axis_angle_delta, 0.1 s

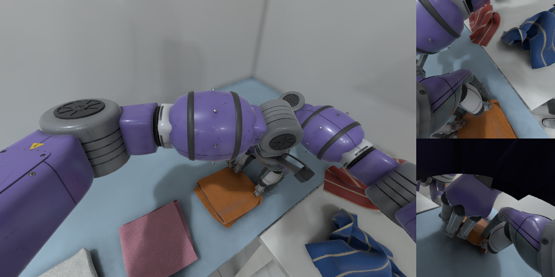R 459 -125 850, -19 37 -91, -42 81 42, 2, tips 15 39 123, 21 56 126, 3 56 125, -14 56 122. L 383 -164 852, -19 37 -91, -41 81 42, 3, tips 15 -37 124, 22 -55 126, 4 -56 125, -13 -56 122. Base. Head -6 46. Camera 179 -8 1272, 69 -7 -72, -10 -100 0

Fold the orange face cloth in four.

right position: 0.0 0.0 0.0; gripper: 2.9; thumb: 0.1 -1.5 0.1; index: 0.0 1.4 -0.1; middle: 0.1 1.3 0.0; ring: 0.1 0.9 -0.1
left position: 0.0 0.0 0.0; gripper: 2.7; thumb: 0.0 1.3 0.1; index: -0.1 -1.5 0.0; middle: 0.1 -1.2 0.1; ring: 0.1 -0.9 0.0
base: 0.0 0.0 0.0
head: -0.1 0.0
